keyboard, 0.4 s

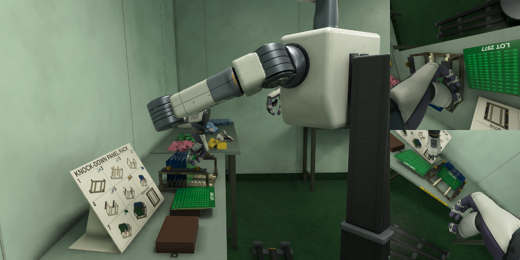R 401 161 1421, 0 100 0, -100 0 9, 11, tips 15 34 124, 23 60 125, 6 60 125, -10 40 66, -22 39 59. L -34 337 1212, -63 78 -3, -64 -54 -55, 11, tips 15 -34 124, 24 -59 125, 6 -60 125, -10 -40 66, -22 -39 59. Base. Camera 1336, -1 16 99, 100 5 0

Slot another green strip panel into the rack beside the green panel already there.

L> d59 f64 s45 k11 e17 j14
